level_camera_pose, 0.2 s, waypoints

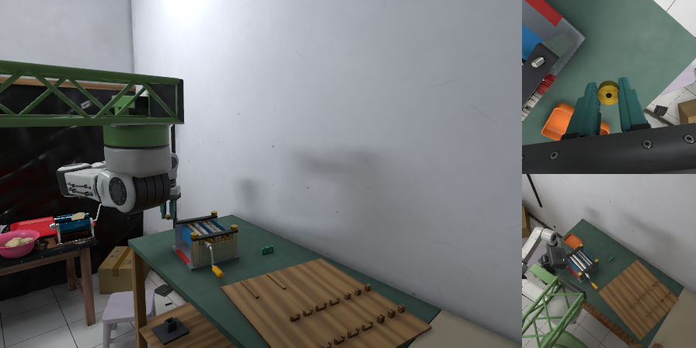R -362 447 1218, 0 100 1, -100 0 7, 24. Base. Camera 569, 1 21 98, 100 -4 0
R409612555500600501400500507024 B500500500

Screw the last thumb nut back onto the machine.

R413606551500600500408500461000
